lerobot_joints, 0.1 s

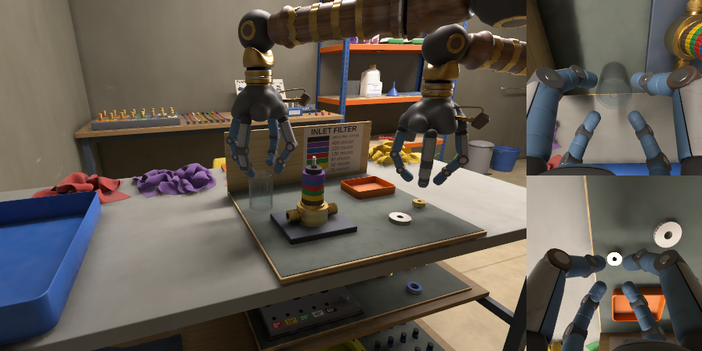R joints 59 64 -94 119 65 -100 28, 571 -232 93, 0 0 -100, 86 51 -1, 40, tips 0 -30 178, 30 0 179, 0 30 179, -30 0 179. L joints -50 78 90 77 -78 -87 2, 785 85 124, 1 0 -100, -87 -49 0, 70, tips 0 45 179, 45 0 179, -1 -45 179, -45 0 179. Torso joints 401. Camera 202 439 331, 80 -50 -33, -53 -85 -2
{"right_j1.pos": 58.6, "right_j2.pos": 63.6, "right_j3.pos": -93.6, "right_j4.pos": 118.9, "right_j5.pos": 64.7, "right_j6.pos": -99.8, "right_j7.pos": 28.1, "right_grip.pos": 21, "right_thumb_x.pos": 0.0, "right_thumb_y.pos": -29.7, "right_thumb_z.pos": 178.4, "right_index_x.pos": 30.0, "right_index_y.pos": -0.3, "right_index_z.pos": 178.6, "right_middle_x.pos": 0.5, "right_middle_y.pos": 30.1, "right_middle_z.pos": 178.6, "right_ring_x.pos": -29.7, "right_ring_y.pos": -0.5, "right_ring_z.pos": 178.8, "left_j1.pos": -49.9, "left_j2.pos": 78.0, "left_j3.pos": 89.7, "left_j4.pos": 77.2, "left_j5.pos": -77.8, "left_j6.pos": -87.2, "left_j7.pos": 1.7, "left_grip.pos": 36, "left_thumb_x.pos": 0.0, "left_thumb_y.pos": 44.7, "left_thumb_z.pos": 178.8, "left_index_x.pos": 45.1, "left_index_y.pos": 0.4, "left_index_z.pos": 178.8, "left_middle_x.pos": -0.5, "left_middle_y.pos": -44.9, "left_middle_z.pos": 179.4, "left_ring_x.pos": -44.8, "left_ring_y.pos": 0.3, "left_ring_z.pos": 179.3, "t1.pos": 401.4}

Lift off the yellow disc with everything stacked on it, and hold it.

{"right_j1.pos": 58.6, "right_j2.pos": 63.6, "right_j3.pos": -93.7, "right_j4.pos": 118.9, "right_j5.pos": 64.7, "right_j6.pos": -99.8, "right_j7.pos": 28.1, "right_grip.pos": 21, "right_thumb_x.pos": 0.0, "right_thumb_y.pos": -29.4, "right_thumb_z.pos": 178.4, "right_index_x.pos": 29.6, "right_index_y.pos": -0.3, "right_index_z.pos": 178.8, "right_middle_x.pos": 0.5, "right_middle_y.pos": 29.5, "right_middle_z.pos": 178.9, "right_ring_x.pos": -29.7, "right_ring_y.pos": -0.5, "right_ring_z.pos": 178.9, "left_j1.pos": -51.1, "left_j2.pos": 80.1, "left_j3.pos": 87.8, "left_j4.pos": 79.8, "left_j5.pos": -79.5, "left_j6.pos": -90.0, "left_j7.pos": 0.8, "left_grip.pos": 36, "left_thumb_x.pos": 0.0, "left_thumb_y.pos": 44.8, "left_thumb_z.pos": 178.8, "left_index_x.pos": 45.5, "left_index_y.pos": 0.4, "left_index_z.pos": 179.2, "left_middle_x.pos": -0.5, "left_middle_y.pos": -45.1, "left_middle_z.pos": 179.4, "left_ring_x.pos": -45.0, "left_ring_y.pos": 0.3, "left_ring_z.pos": 179.2, "t1.pos": 402.0}
